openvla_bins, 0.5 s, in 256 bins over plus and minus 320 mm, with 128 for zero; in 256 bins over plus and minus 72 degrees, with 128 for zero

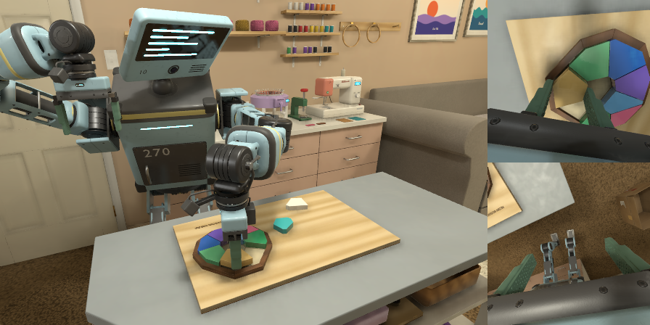R -381 -88 718, 3 94 35, -98 10 -18, 110. L -18 195 609, 4 93 35, -11 -35 93, 49. Camera 1302, -3 -94 -35

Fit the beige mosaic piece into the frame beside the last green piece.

128 128 128 128 128 128 255 128 131 128 128 128 128 92
